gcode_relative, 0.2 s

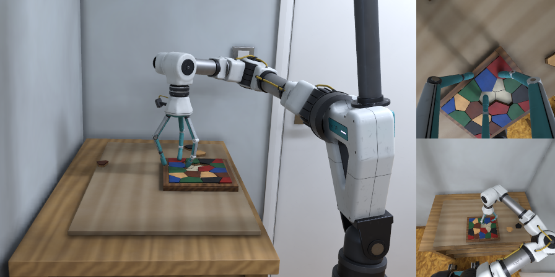R 478 -321 48, 0 1 -100, -96 -29 0, 68, tips 0 -40 199, 37 21 200, -34 20 200. Base. Camera 550 1040 476, -12 -96 -25, -99 11 4

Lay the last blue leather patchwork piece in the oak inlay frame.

G91 G1 X-0.5 Y0.6 Z5.3 A0.0 B0.0 C0.0 S60.7
M100 (thumb) 0.0 4.4 -0.1
M100 (index) -4.2 -2.1 -0.4
M100 (middle) 5.3 -3.0 -0.3
